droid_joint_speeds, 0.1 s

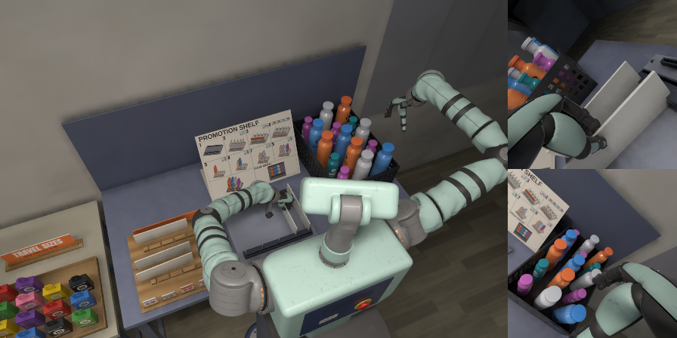R joints 56 109 -45 99 131 -87 43, 397 -483 436, -24 8 -97, 97 -8 -24, 81, tips 13 -10 103, 18 89 104, 3 90 105. L joints 66 14 -88 65 107 -34 -33, 426 -108 63, 4 -7 -100, 0 100 -7, 0, tips 13 -34 104, 19 -45 106, 6 -45 106. Torso joints 371. Base. Camera -278 297 1348, 58 -22 -79, -37 -93 -1

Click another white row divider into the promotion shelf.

[0.00, 0.00, 0.00, 0.00, 0.00, 0.00, 0.00, 0.00, 0.000, 0.000, 0.000, 0.000, 0.000, 0.000, 0.000, 0.000, 0.000, 0.00, 0.00, 0.00, 0.00, 0.00, 0.00, 0.00, 1.00, -0.010, 0.081, 0.040, 0.010, -0.049, 0.020, 0.004, -0.057, 0.033, 0.000, 0.000, 0.000, 0.00]
